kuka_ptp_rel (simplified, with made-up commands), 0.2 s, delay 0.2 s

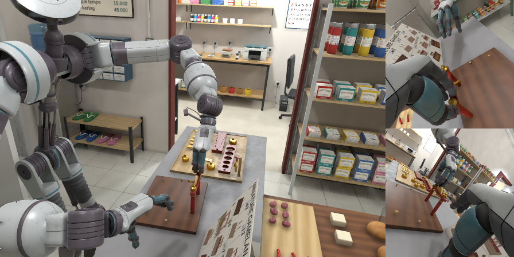R joints 22 50 -2 97 108 -66 -64, 621 -355 995, 22 43 -87, 37 79 49, 119, tips 21 -14 152, 30 130 154, 6 130 154. L joints 110 32 -116 94 118 -35 -36, 684 -18 1015, -1 0 -100, -16 99 0, 19, tips 22 -38 153, 34 -78 155, 9 -78 155. Torso joints 545. Base. Camera 909 -969 1620, -24 88 -41, 96 28 4

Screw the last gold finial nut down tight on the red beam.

R: PTP_REL {A1 0.03, A2 0.00, A3 -0.05, A4 0.05, A5 -0.06, A6 0.03, A7 0.07}
L: PTP_REL {A1 -0.11, A2 0.05, A3 0.00, A4 0.03, A5 -0.07, A6 0.08, A7 -0.03}
